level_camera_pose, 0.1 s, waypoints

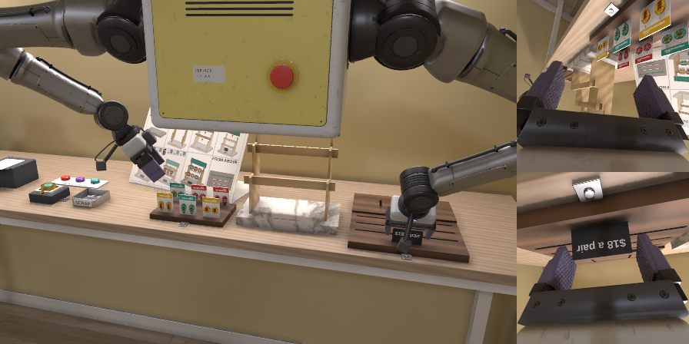R 367 468 944, 15 82 56, -97 0 25, 82. L -264 352 1057, 55 82 14, -23 0 97, 94. Base. Camera 508, 0 32 95, 100 0 0
R592617486515582556403500525082 L434588514555582514477500597094 B500500500

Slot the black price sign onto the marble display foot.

R592618486515582556403501525082
